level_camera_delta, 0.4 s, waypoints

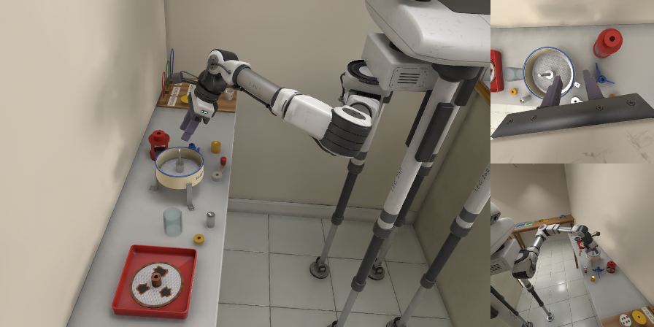R -121 635 910, -43 90 -8, -20 0 98, 40. Camera 801, 5 63 78, 100 -7 0

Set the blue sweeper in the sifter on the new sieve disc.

R511556581501518499500
